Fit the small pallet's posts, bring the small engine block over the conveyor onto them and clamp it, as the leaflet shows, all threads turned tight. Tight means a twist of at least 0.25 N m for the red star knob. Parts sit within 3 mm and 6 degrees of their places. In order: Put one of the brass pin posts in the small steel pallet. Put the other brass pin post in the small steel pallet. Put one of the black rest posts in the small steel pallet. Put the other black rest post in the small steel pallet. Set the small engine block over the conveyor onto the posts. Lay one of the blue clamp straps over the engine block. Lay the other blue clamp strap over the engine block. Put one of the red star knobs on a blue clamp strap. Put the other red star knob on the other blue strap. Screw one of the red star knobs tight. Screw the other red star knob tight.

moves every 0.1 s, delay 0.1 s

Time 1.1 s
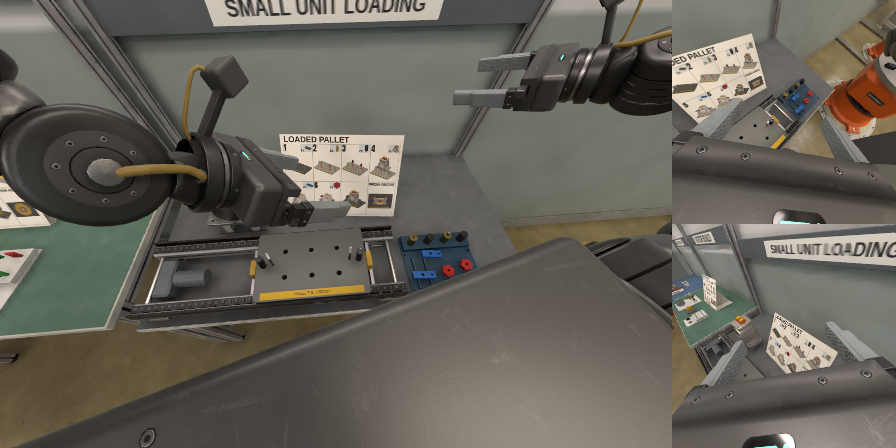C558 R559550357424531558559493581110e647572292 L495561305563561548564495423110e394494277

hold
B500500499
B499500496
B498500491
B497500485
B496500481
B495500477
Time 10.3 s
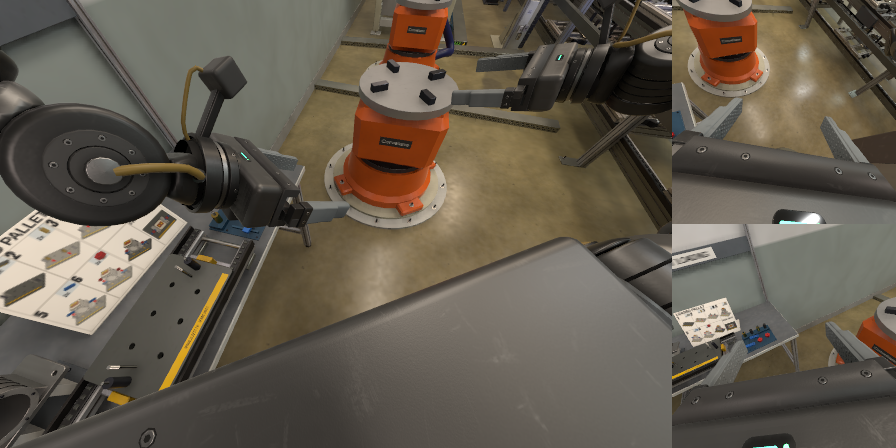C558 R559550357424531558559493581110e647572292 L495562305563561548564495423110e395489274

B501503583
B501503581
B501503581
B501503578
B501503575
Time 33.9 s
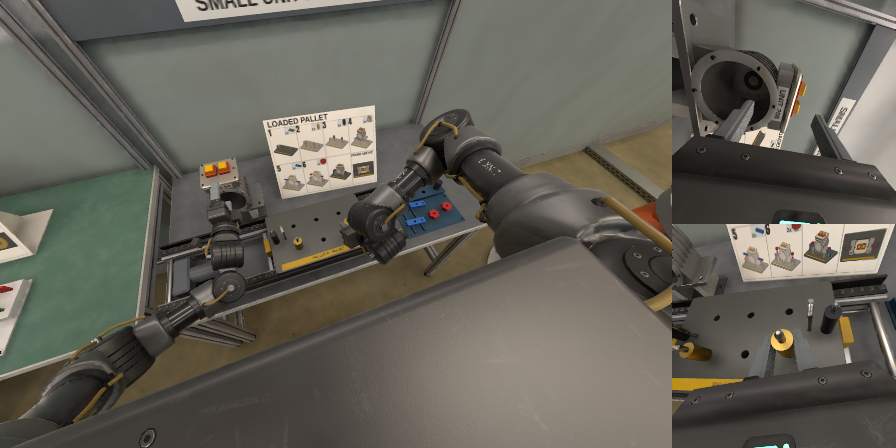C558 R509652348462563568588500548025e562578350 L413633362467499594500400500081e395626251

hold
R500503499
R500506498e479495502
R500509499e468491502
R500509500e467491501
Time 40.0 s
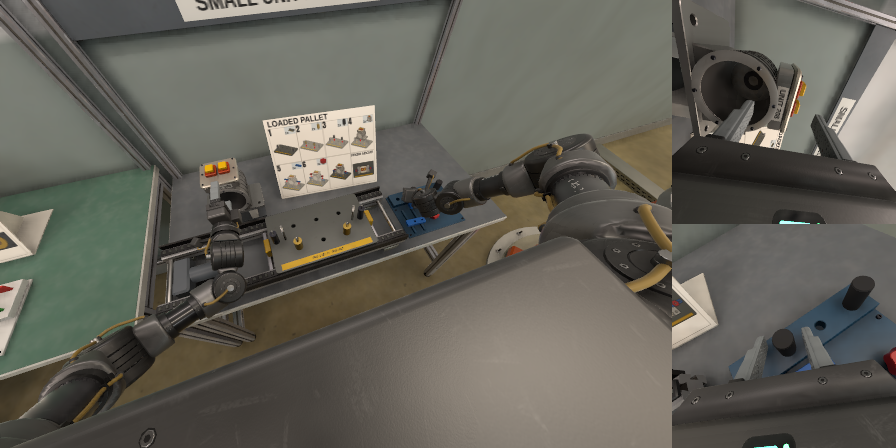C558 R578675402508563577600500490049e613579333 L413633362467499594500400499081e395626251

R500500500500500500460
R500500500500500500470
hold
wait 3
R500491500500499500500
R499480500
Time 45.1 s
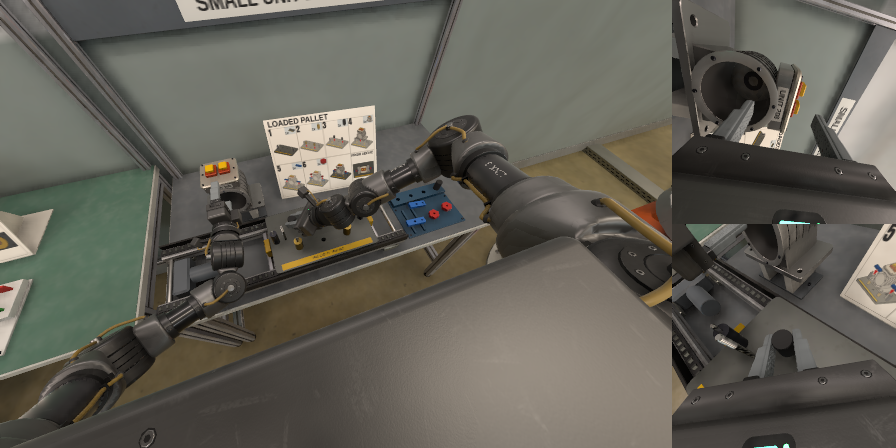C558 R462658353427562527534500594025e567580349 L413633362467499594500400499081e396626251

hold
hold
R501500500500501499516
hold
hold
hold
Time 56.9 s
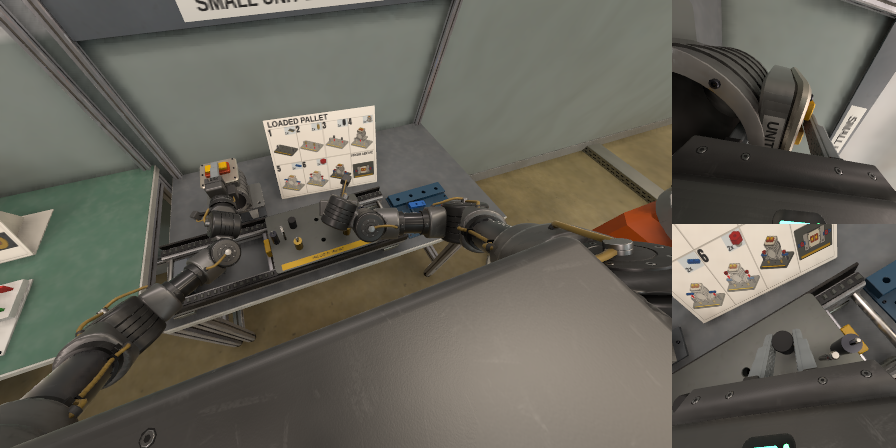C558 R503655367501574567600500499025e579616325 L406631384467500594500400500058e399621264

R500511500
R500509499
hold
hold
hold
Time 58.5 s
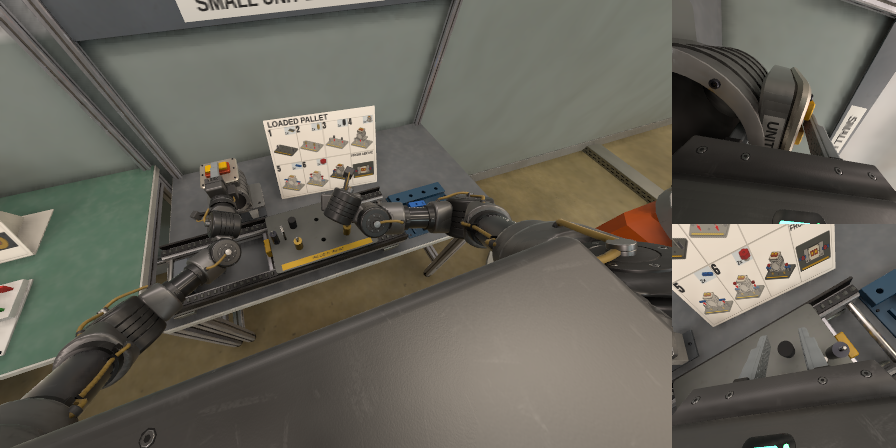C558 R505645368498572570600502501042e583612328 L406631384467500594500400500058e399621265

R552488514508499503500e557474493
R555495515507500502517e558473488
R555500515507499503500e557471484
R555502515507498503503e556477472
R555502515506496503500e555480465
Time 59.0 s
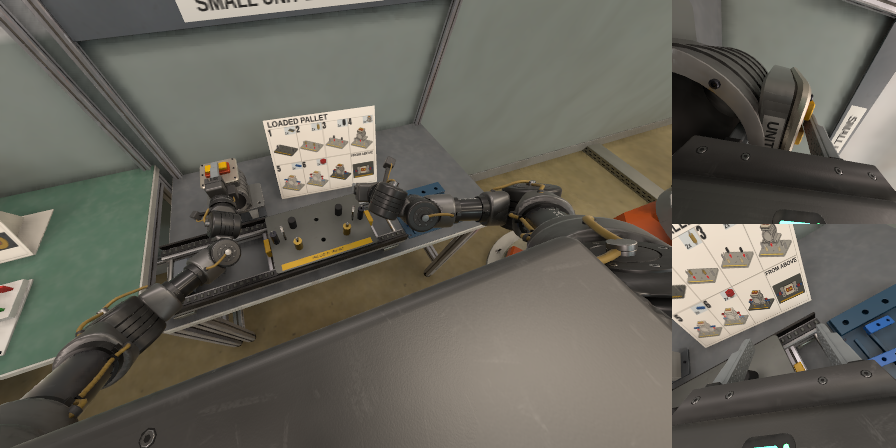C558 R530639375493562578600506504087e610599324 L406631384467500594500400500058e399621264

R554505514505495503500
R552512514504494502500
R550521512501493502500
R547528509499493502500
R544533507497492502500
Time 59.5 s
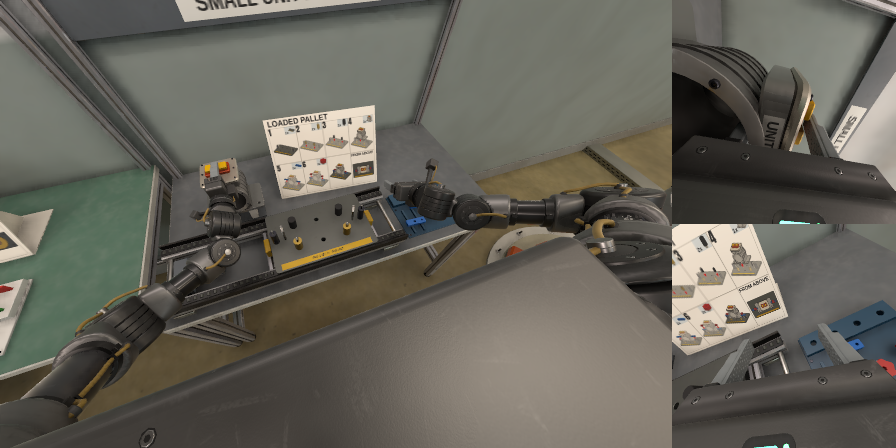C558 R557643382483555582599510514090e633585310 L406631384467500594500400500058e399621265

R540539506495492502500
R537541507494492501500
R533540506495493501500
R527534505497494501500
R520526503498495501500
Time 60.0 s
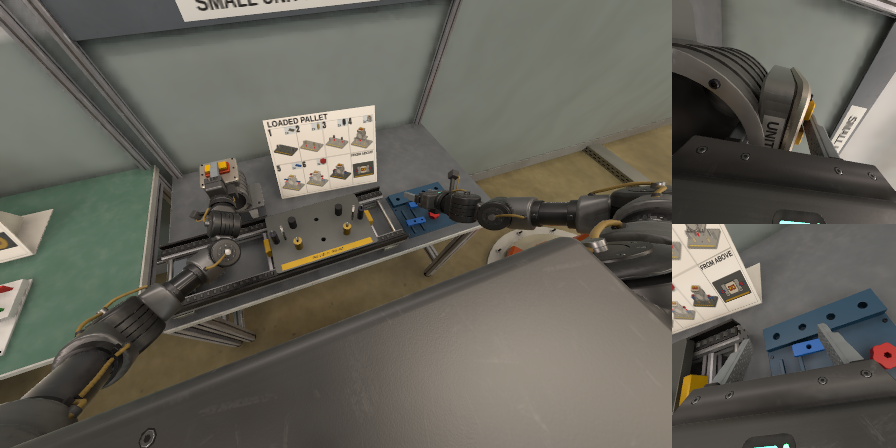C558 R577662386471560574596515526090e638580305 L406631384467500594500400500058e399621264

R512516503
R506509501
R502505501
R501502501500500500500
hold
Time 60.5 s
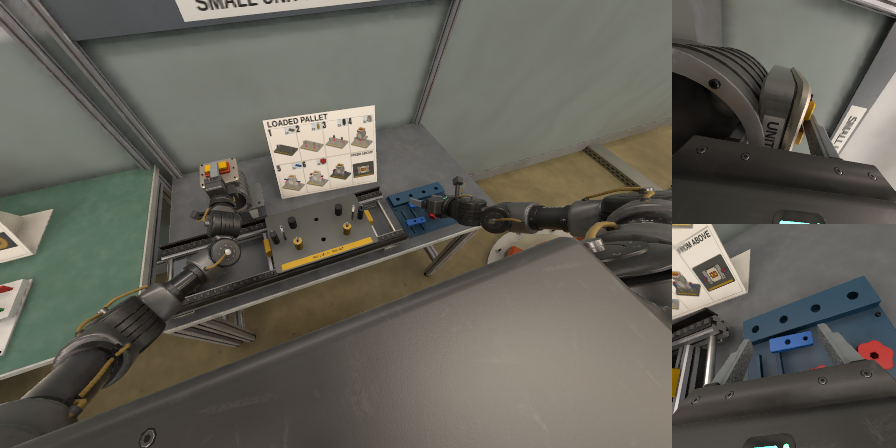C558 R584671387467561572594516530090e637583305 L406631384467500594500400500058e399621265

hold
hold
R501500501 L501501502 B499500501
R501500503 L501501505 B497500502
R500500505 L500501508 B494500504
R500500507 L500501510 B492500506
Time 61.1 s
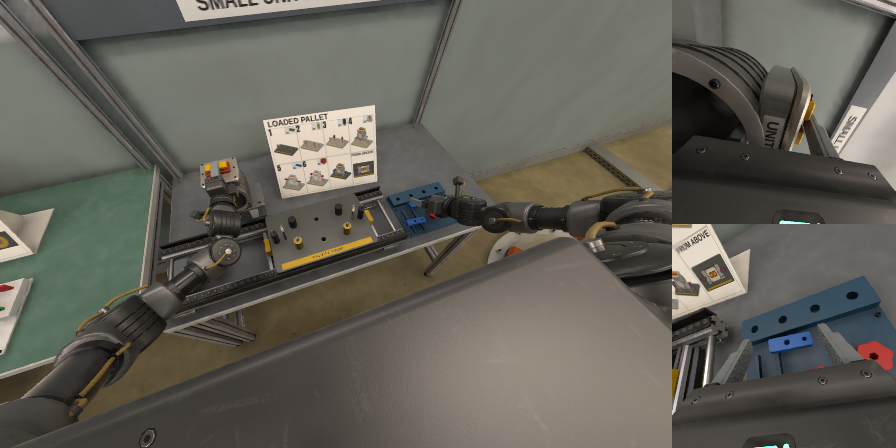C558 R584671388467561572594516530090e637583305 L406631384467500594500400500058e399620265

R500500508500501500500 L499501513499501500500 B490500507
R501499509 L498501514 B488500509
R501499510500501500500 L498501516 B486500510
R502499511500502500500 L497501517499500500500 B485500511
R503499510 L497501518499500500500 B485500511
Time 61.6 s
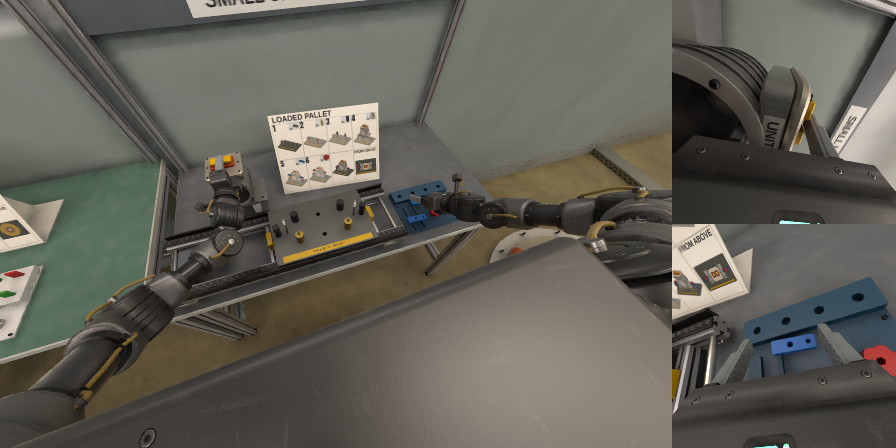C558 R584671392467561572594516529090e635584306 L408631392470500595500400500058e402618270

R504498509500502499500 L498501518499500500500 B485500511
R505498509500502499500 L498501519499500500500 B484500511
R505499509500502500500 L500501519499501500500 B485500511
R507499508500502500500 L501501518499501500500 B486500510
R507499507500502500500 L502501517499501500500 B487500509
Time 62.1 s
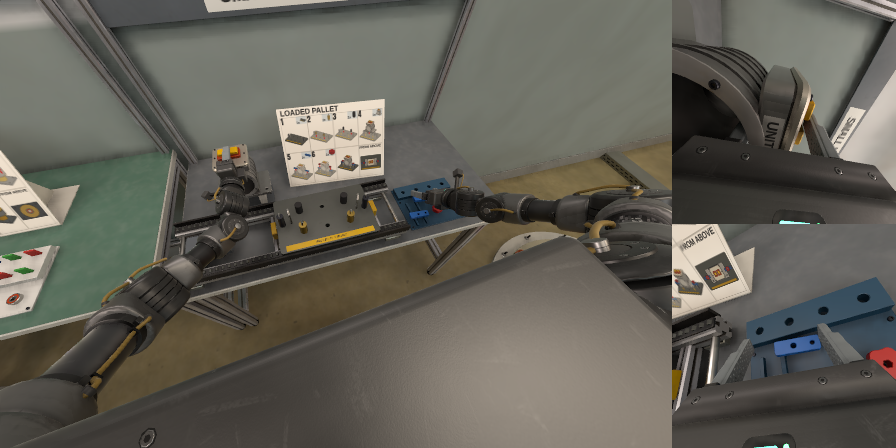C558 R587671397470561573595516526090e634585308 L411631403473500596500400500058e410614279

R507500505500502500500 L502501516 B488500508
R507500504500502500500 L503501514499500500500 B491500506
R507500502500502500500 L503501511499500500500 B493500504
R506500501 L504501509499501500500 B495500503
R506500500500501499500 L505501507
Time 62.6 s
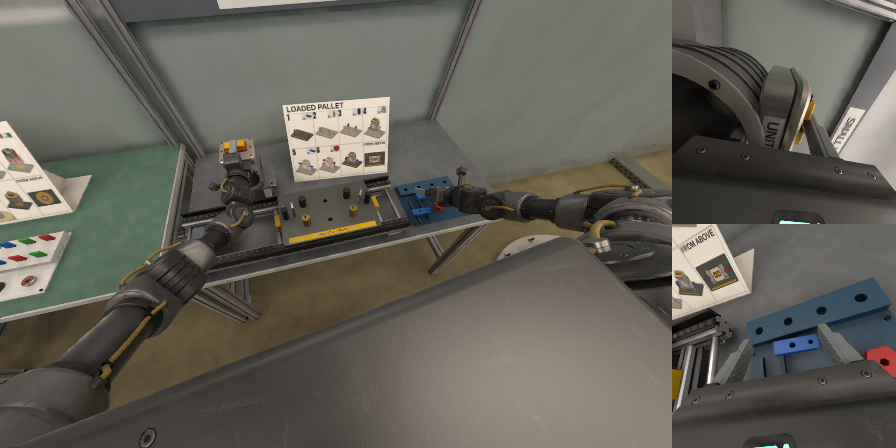C558 R591671400472561574596517522090e634586308 L414631411475500597500400500058e419610287

R505500499500501499500 L506501505
R505501498500501500500 L506501504
R504502499 L507501505499501500500
hold
R502501501 L507501504
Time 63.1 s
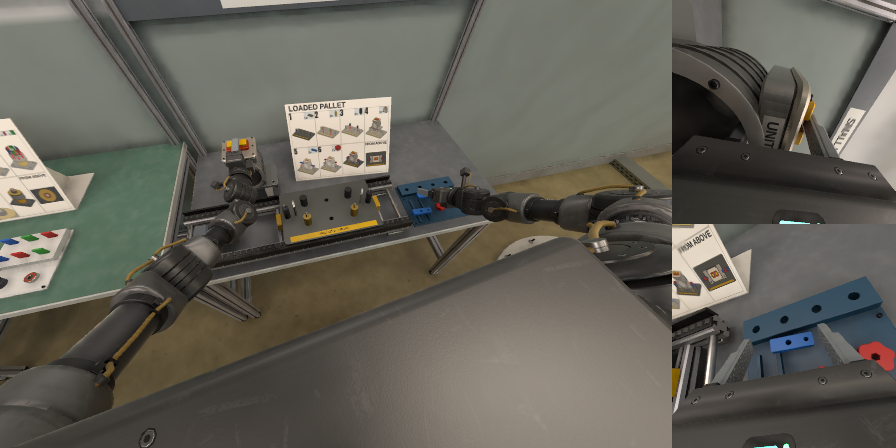C558 R594670399474561575597516521090e636585308 L416631413475500597500400500058e423609288

R501501501
L505501503
hold
R499501501 L504501502
hold
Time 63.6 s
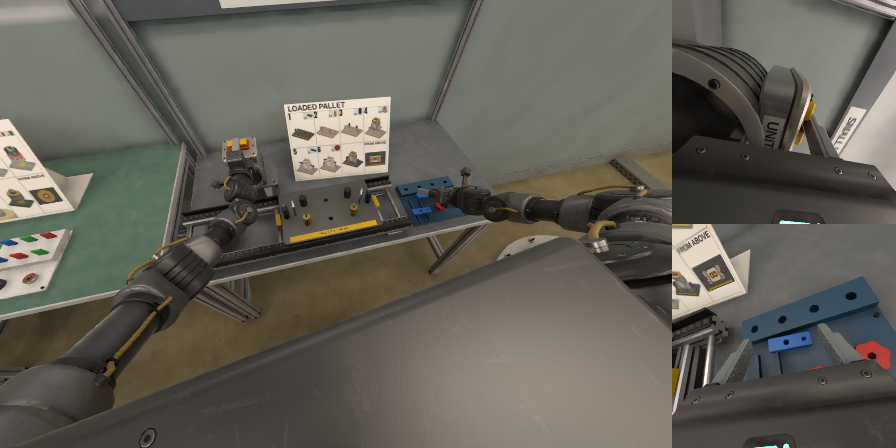C558 R594670399474561575596516521090e636585307 L416631413475500597500400500058e423609288

R500501501 L501500501500500500500
hold
Le495494504
Le492490506
Le492489507
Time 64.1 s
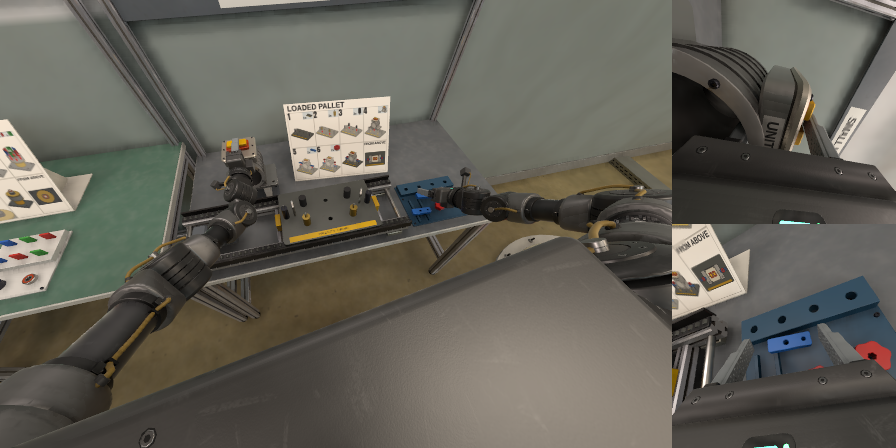C558 R594671399474561575596516521090e635585307 L416631412475500597500400500058e422608288

Le494489506
R501500500 Le494489506
Le493488506
Le493487507
Le494487507
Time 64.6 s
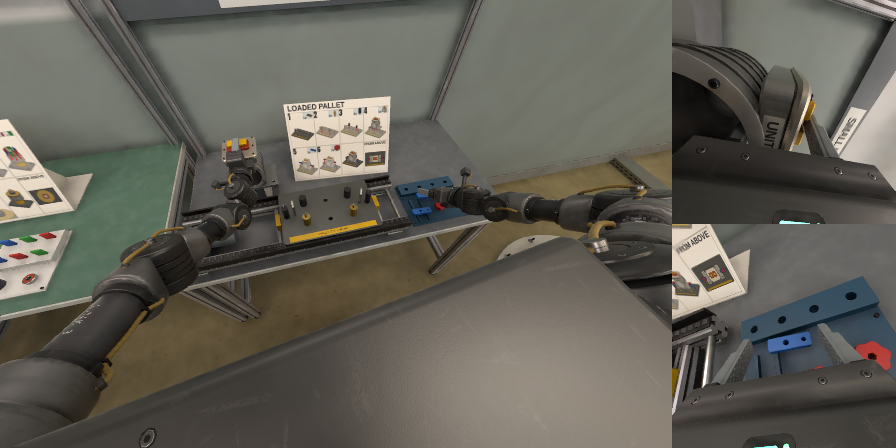C558 R594671399474561575596516521090e635585307 L416631412475500597500400500058e418603291

Le494486507
Le494485507
Le495484508
Le496484508
Le498483508
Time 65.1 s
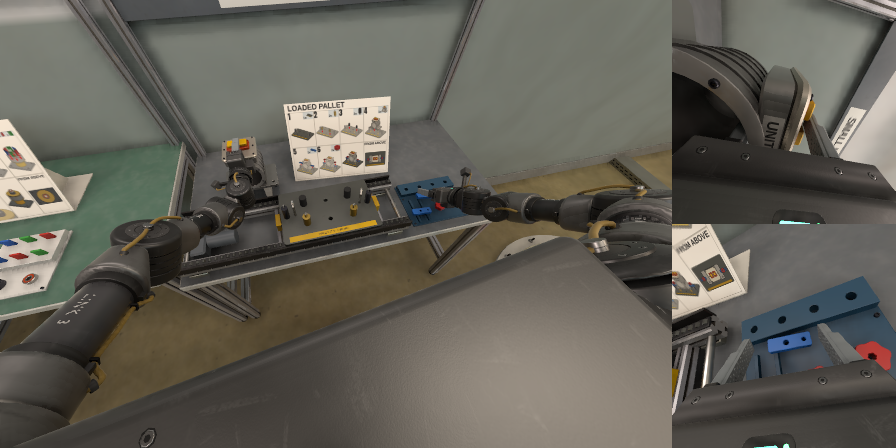C558 R594671399474561575596516521090e635585307 L416631412475500597500400500058e415596295

L501501501e500482509
L501498501e499483508
L500490501e492484505
R500500500 L501481501
L502469500
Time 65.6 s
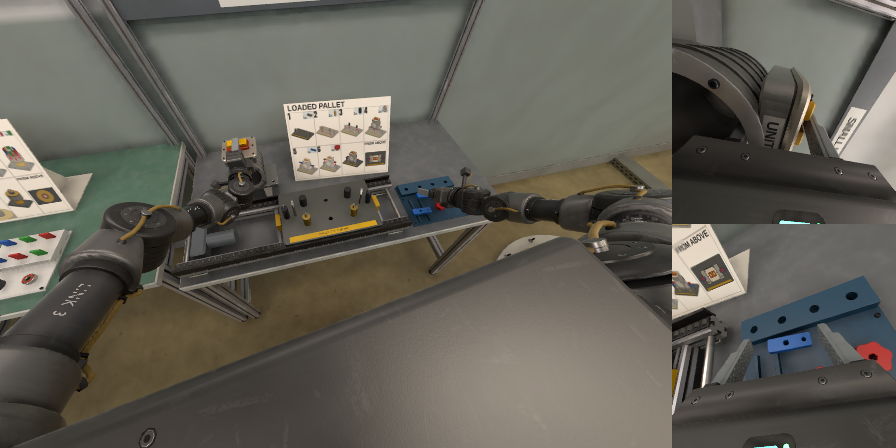C558 R594671398474561575596516521090e636585306 L416631412475500597500400500058e413588297

L504456498
L505443496
L510434494
L517436491
L523440489e491462504
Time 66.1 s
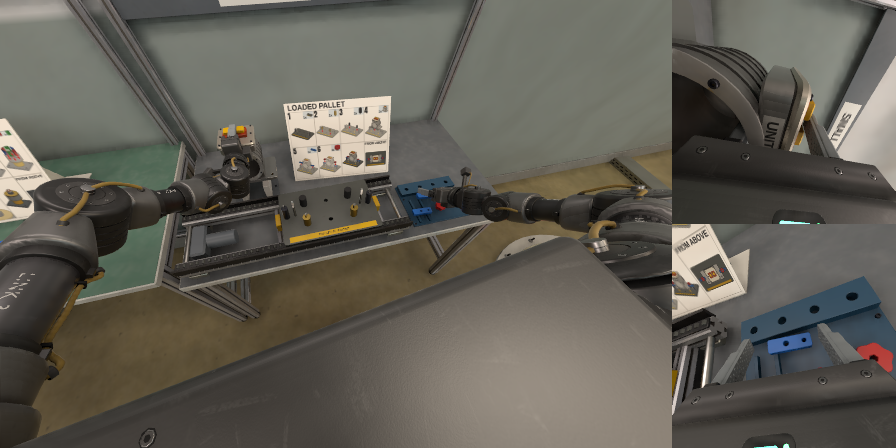C558 R595671398474561575596516521090e636584306 L420615409475505597501400505058e403574298

L530449486
L537458482
L543467479
L544476477
L545482477506500500500
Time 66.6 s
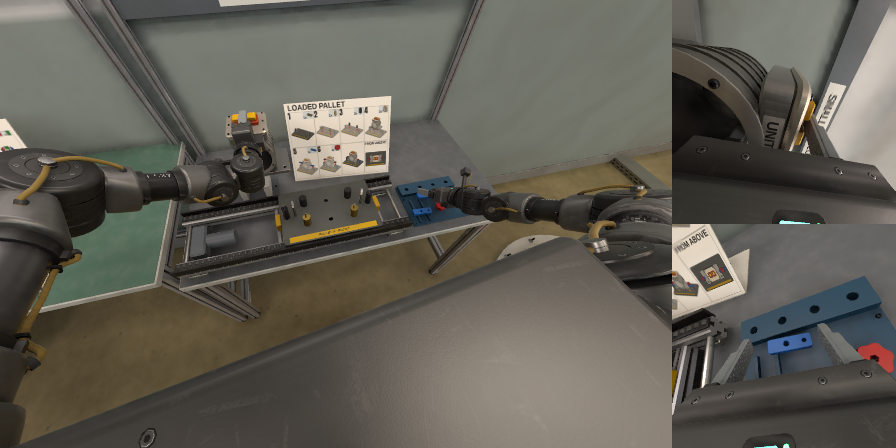C558 R594671398474561575596516521090e636585306 L437601401475504597500400504058e401562300

L545484477
L545484477
L545485476
L545486476505500500500
L545486476
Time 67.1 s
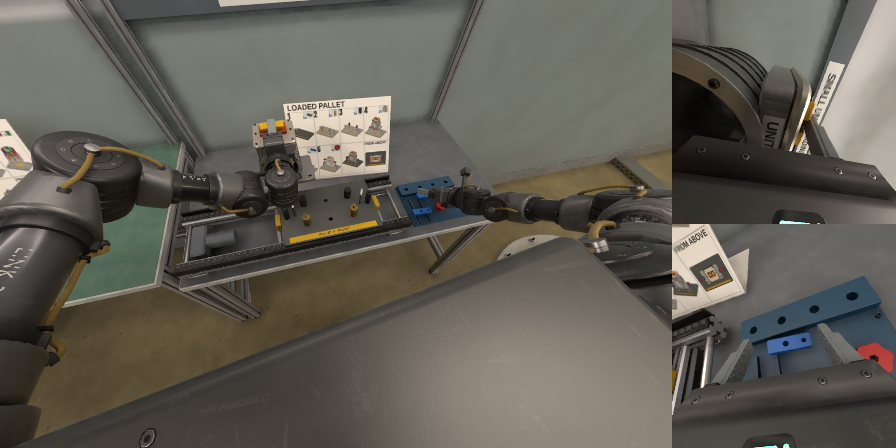C558 R594671398474561574596516521090e636585306 L459601389475502597501400502058e414560305

L544486476
L545486476
L545487476
L544489476505500500500
L541496477e534500501
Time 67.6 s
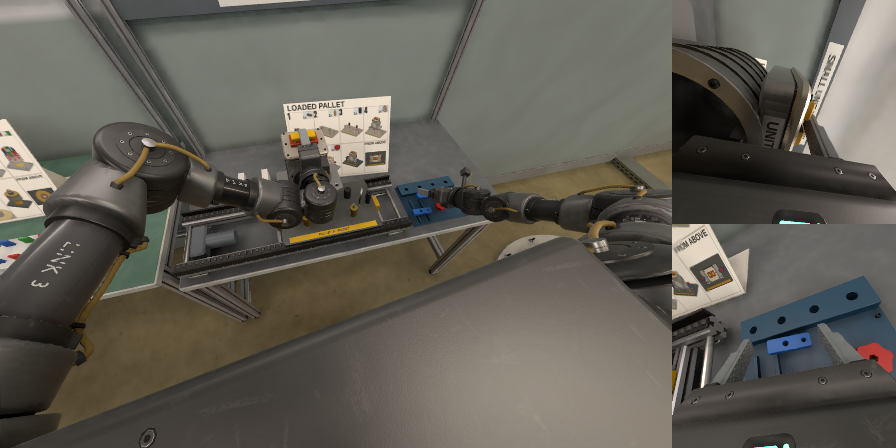C558 R594671398474561575596516521090e635585306 L481600378475501597501400501058e432559308

L533503481e527506499
L520508487e517509499
L509507492e510507499
L501502496e505502500
L500497496
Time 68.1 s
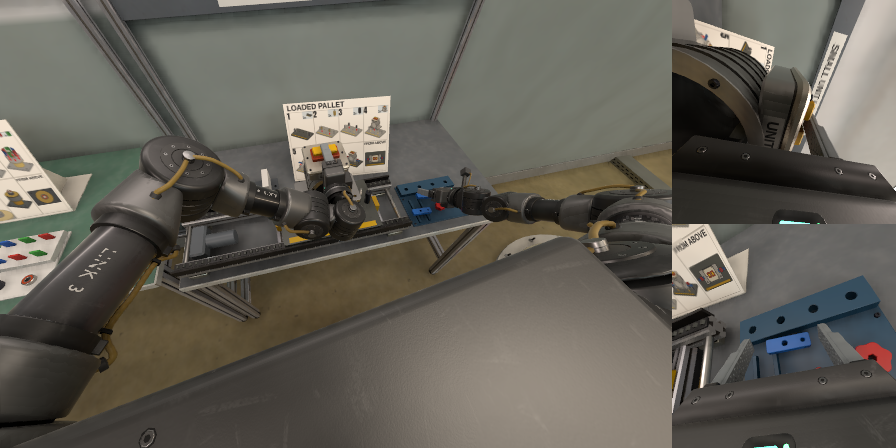C558 R594671398474561574596516521090e635585306 L493606372476499597500400499058e443563308

hold
hold
hold
hold
hold
hold
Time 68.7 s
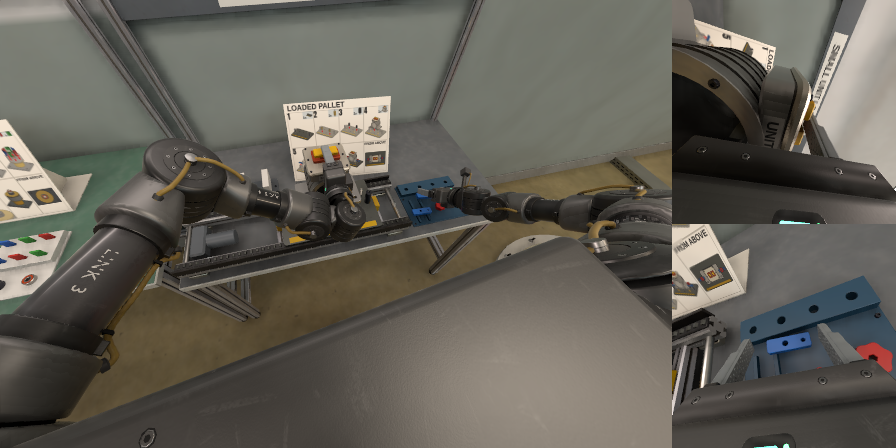C558 R594671398474561575596516521090e635585306 L493607372475500597500400500058e443564307

hold
L500492496
L500491495
L499490494
hold
hold
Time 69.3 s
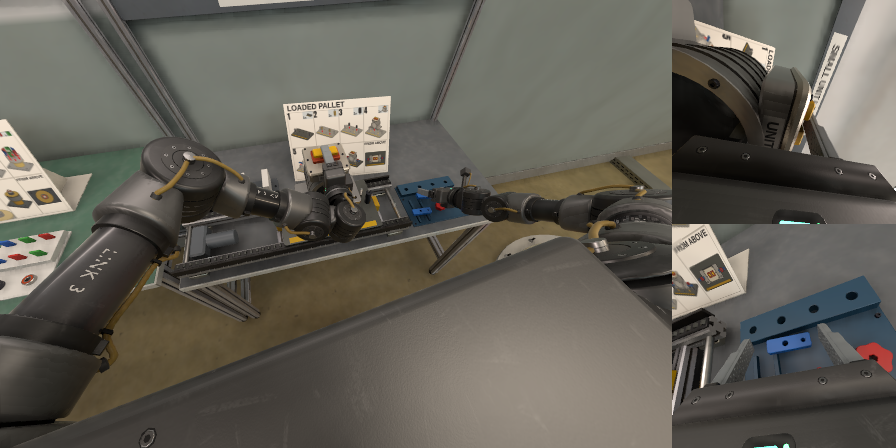C558 R594671398474561575596516521090e635585306 L493606371475500597500400500058e443564308

hold
hold
L501498497503501500500
L501503497
L501506496
L500504496
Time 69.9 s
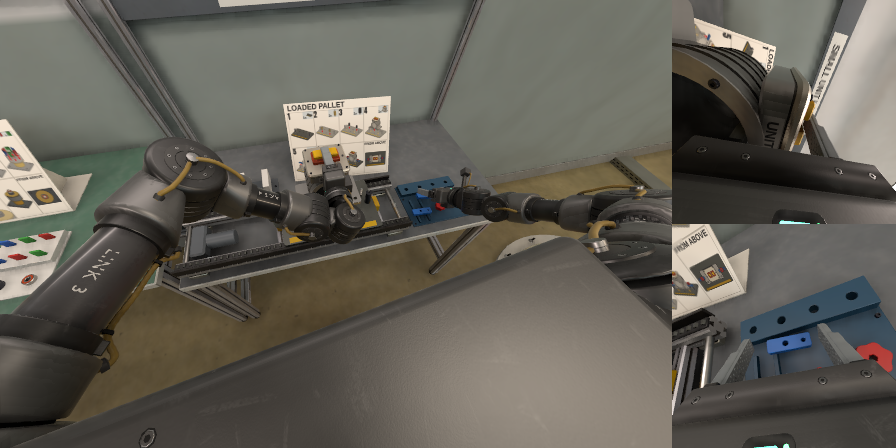C558 R594671398474561575596516521090e635585306 L493608371476499597500400499058e444564308

L500503496
L500502496
L500502497
L500503497
L500503498502500500500
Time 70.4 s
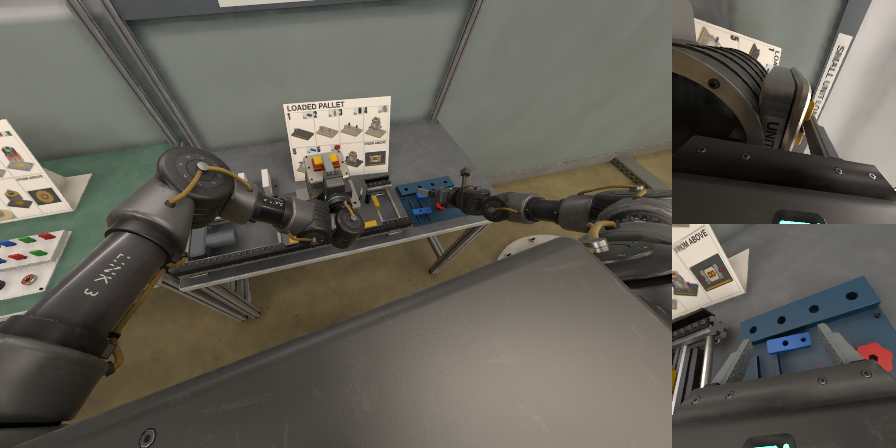C558 R594671398474561575596516521090e635585306 L494614371476499597500400499058e445568307

L500501499501500500500
L499497499501500500500
hold
hold
hold
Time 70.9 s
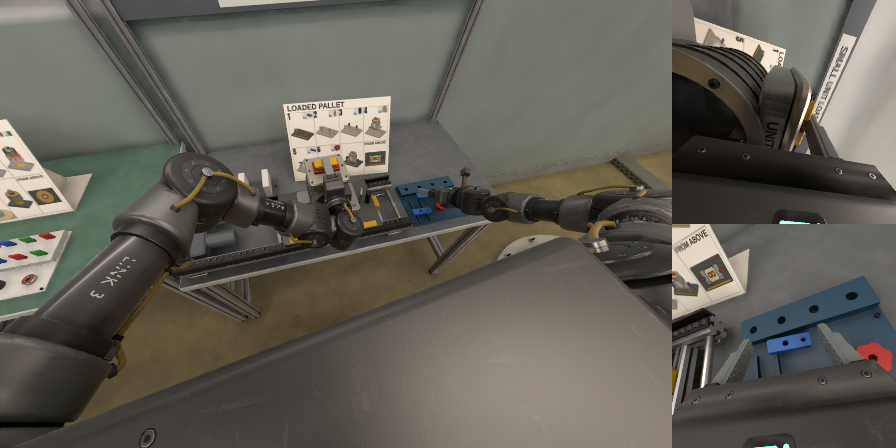C558 R594671398474561575596516521090e635585306 L493617372476500597500400500058e446570307

L500499498500500500524
hold
hold
hold
hold
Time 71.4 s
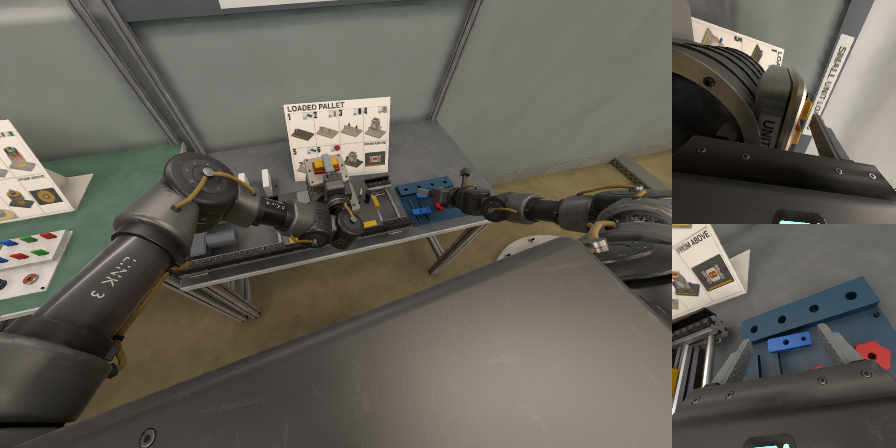C558 R594671399474561575596516521090e635585307 L493616372476499597500400499082e446570308

hold
R500500500 L500501497
R499503502 L502500489
R497508505499500501500 L504499479e499500500
R496514507499499501500 L508499469500502500500e496501500
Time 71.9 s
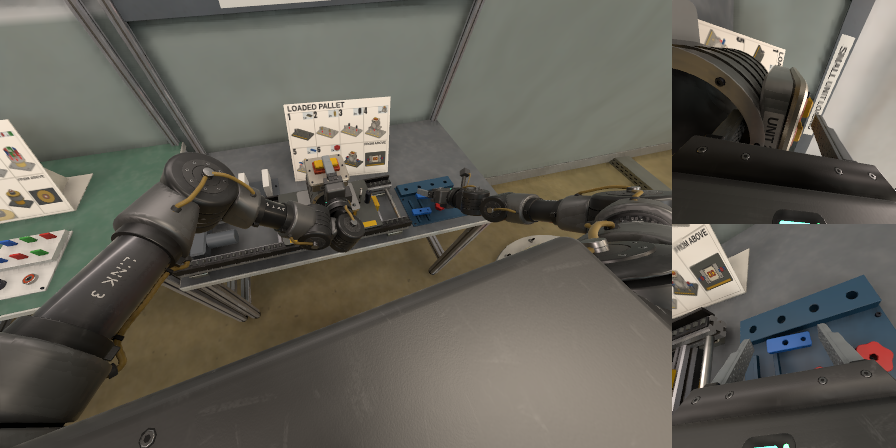C558 R594672400474561575596516521090e635585307 L494616369476500597500400500082e446570308

R495517507 L510499461500505500500e496501500
R497516504 L511499458500510500500e498495501
R499512502 L511499460500513500500e500491502
R500506500 L508499468500512500500e500492502
R500502499 L506500478500509500500e499496501
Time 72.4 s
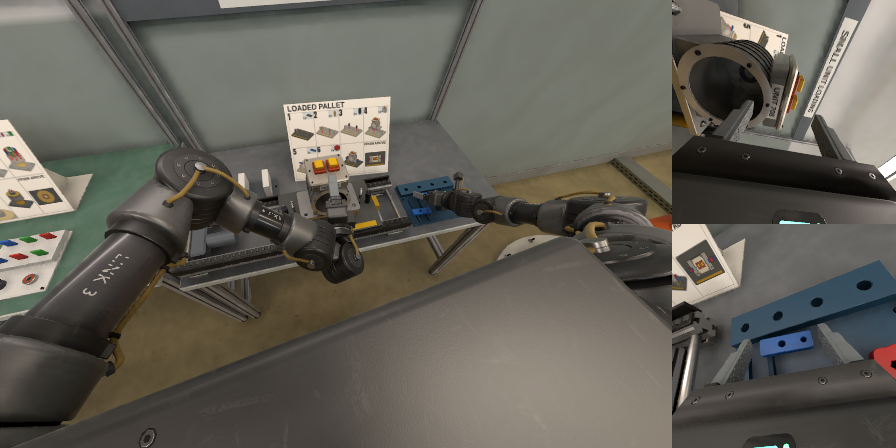C558 R592680402472561574596517522090e630592309 L499616350491500600500400500082e445568308

L503500489500505500500e498499500
hold
hold
R499500500500500500460
R500499500500500500460 L500499499
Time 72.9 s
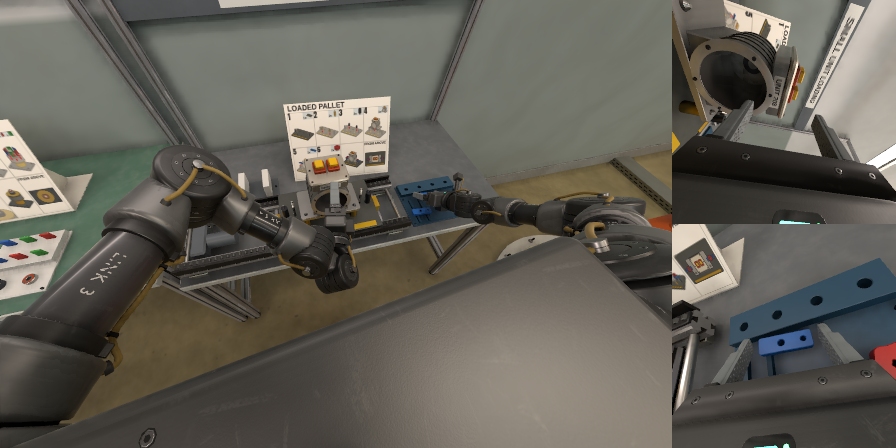C558 R593680402472561574596517522090e630592309 L500616346497500600500400500082e444567308

R500499500500500500460
R500499500500500500460
R500499500500500500490
R500499500500500500490
R500499500500500500490
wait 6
L500501501
R499498499 L500502502
hold
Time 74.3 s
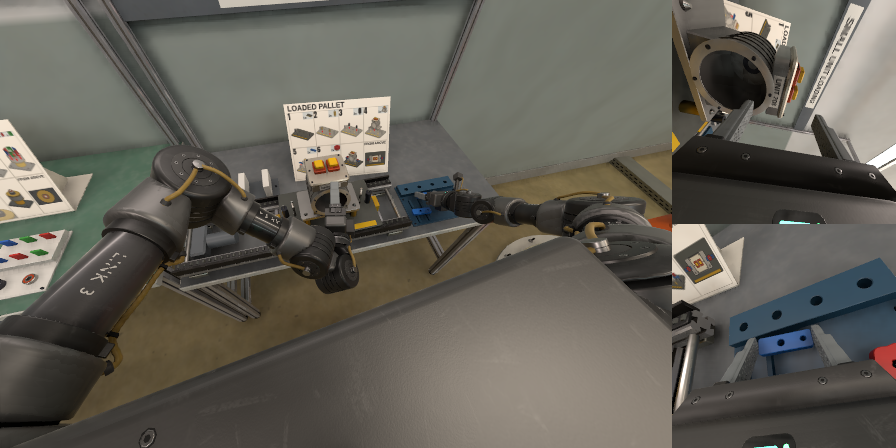C558 R593680402472562574596517522073e629592309 L500616346497500600500400500082e444567308

hold
R500498500 L498500500
R500490500 L491500499499499500500
R499479500500501500500 L480500497497499500500e479505501
R494465497501502500500 L465500495495498499500e460508499
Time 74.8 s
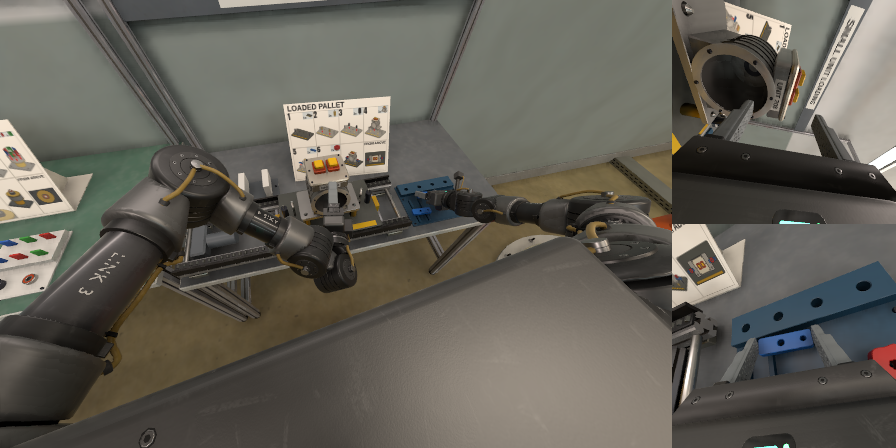C558 R592677402473562574596517521073e630591309 L498617347496501600500400501082e443567308

R488454494502502499500 L453501494493498499500e447504496
R483447492505502498500 L446502494490499498500e442493495
R479446492508502497500 L444503495488500498497e440484493
R474449490510503497500 L443503498488500498500e439480489
R470454489510504497500 L444503500488499499500e441480485
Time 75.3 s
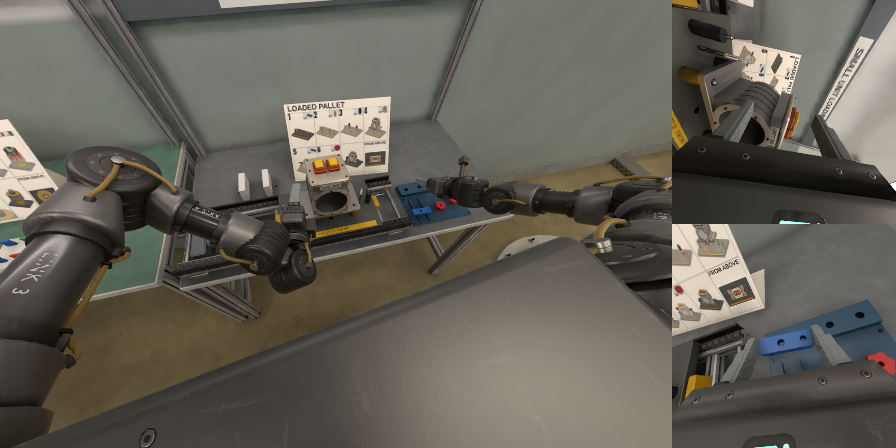C558 R586654399478557579598512518073e638579307 L474618344495517598497402517082e419566306

R463460486509504497500 L443503501489498499500e443481480
R458467482506504497500 L442504502489497499493e446480477
R453479478503504497500 L442505503490496499500e451480476
R451488475500503498500 L442505506490496499494e455479475
R450496473497502498500 L444506507490496500500e458480472
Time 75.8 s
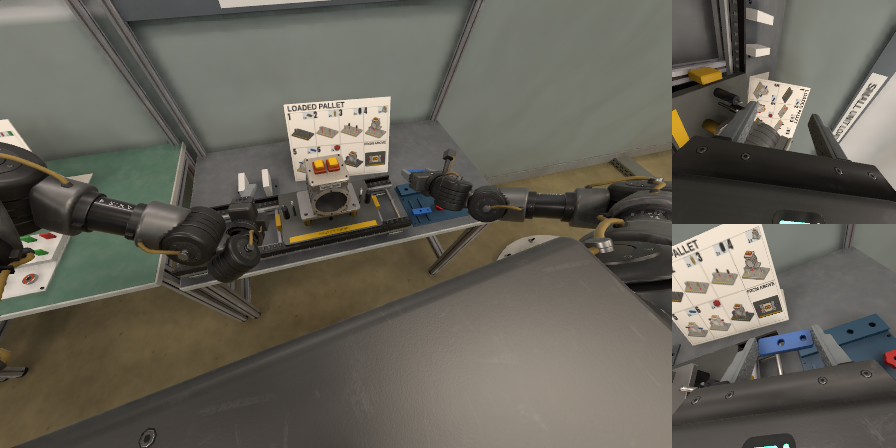C558 R565638390487549586599505512073e637580308 L445620345491536593494407535066e391555297

R450498474495500498500 L444505508489496500493e460480470
R449501474494499498500 L444506509489496499500e460488467
R448502474493497497500 L444506510488495499494e463500465
R449504475493494497500e466532509 L446507511487495499500
R452502478494492497500e467543492 L450506511487495498497
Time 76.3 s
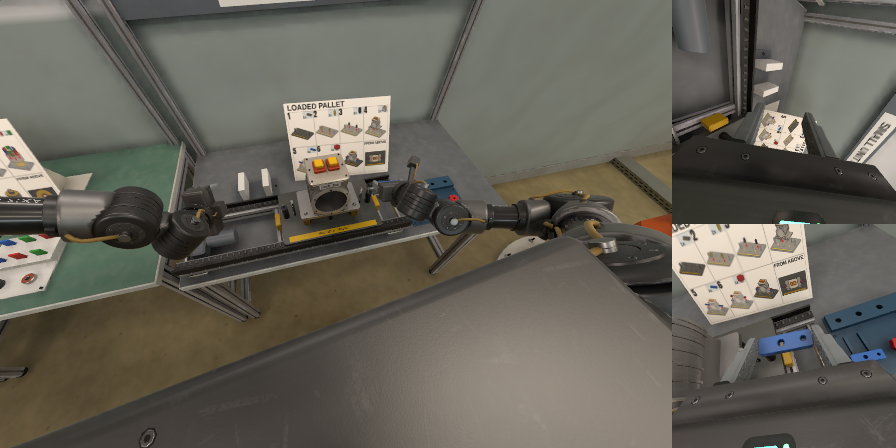C558 R540637376488558581599502514073e623597314 L417623350485553583490415552053e371548281

R464503482495493498500e471552475 L463505508490495498500
R477502488496495498500e474547471 L475502505493496499500
R489500494498496499500e482530480 L488500503
R494500497e490515489 L496500501
R497499499e497505496
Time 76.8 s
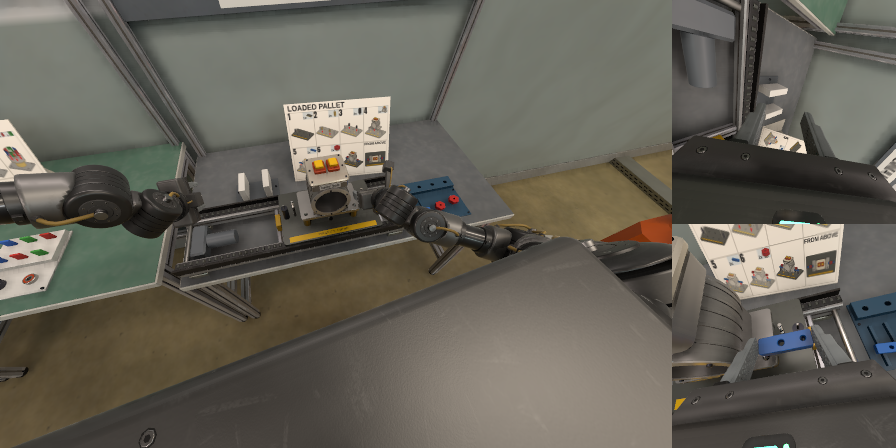C558 R526639369482564575597500524073e608618306 L402625353482564575485423562050e365544275

R499498501e499501499
Re499502498
hold
hold
hold
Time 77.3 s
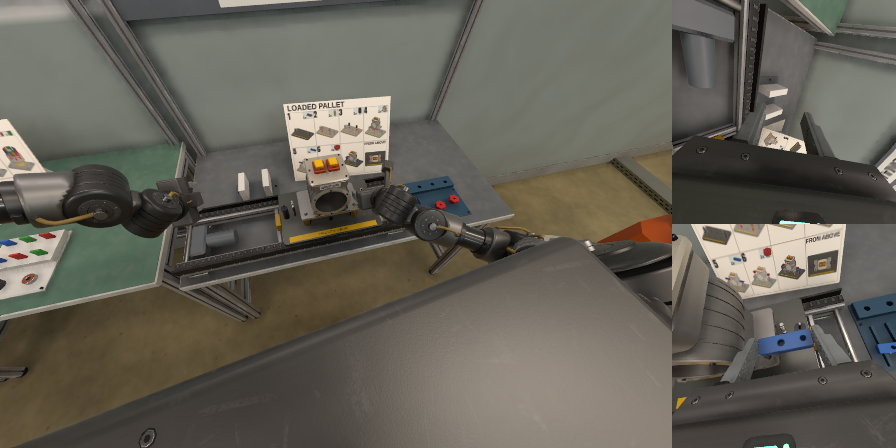C558 R525638369482564575597500524073e607619304 L403624353482564575485423562050e365544275

hold
R498499507e482520483
R497499515e463538467
R496502521500500500500e449543462
R498500525e456527477
R500505518e478511492
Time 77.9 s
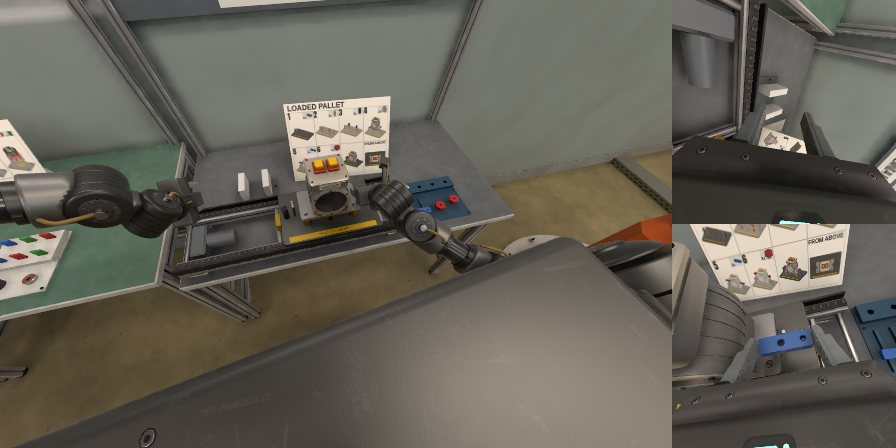C558 R524639374481564574597500524073e594632293 L403625353482564575485423562050e365544275

R502508509e500499502
R502509502500500500500e511494505 L501499500499500500500
R500509499e511494506 L501499500
R500511499e511494506
R500512500e510494505
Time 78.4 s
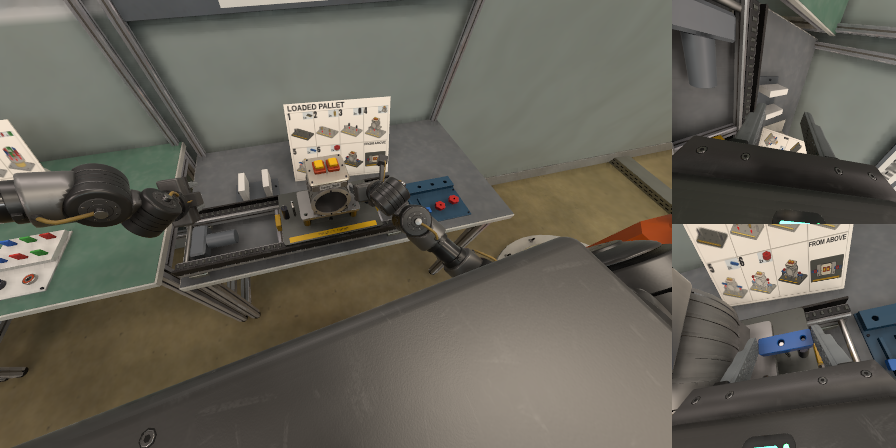C558 R523642378481564575597500524073e591634292 L402625353482564574485423563050e365544275

R500512500
R501511499
R501507499
hold
hold
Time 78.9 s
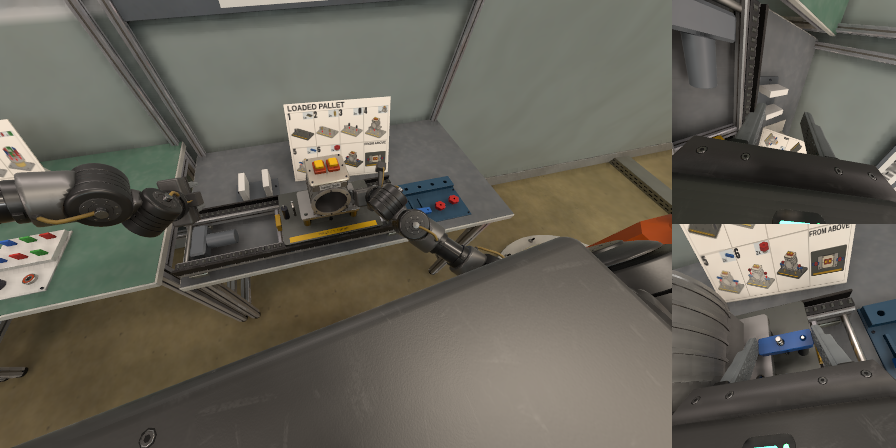C558 R524648379481564575597500524073e595632294 L403625353482564574485424563050e366544275

hold
R500502499499500499510
R500502499499500499509
hold
hold
